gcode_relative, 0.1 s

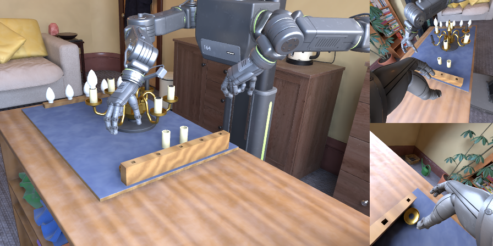R 638 131 151, -2 16 -99, 100 8 -1, 73, tips 13 -3 105, 20 82 105, 6 82 105, -8 34 55, -18 33 50. L 396 314 249, -40 -17 -90, -65 74 14, 37, tips 12 -14 105, 20 -64 106, 5 -64 106, -9 -34 55, -18 -33 50. Base. Camera 1094 820 521, -64 -65 -40, -73 69 4

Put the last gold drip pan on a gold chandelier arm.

T1 G91 G1 X-0.7 Y1.3 Z-19.6 A0.2 B0.0 C-0.5 S72.7
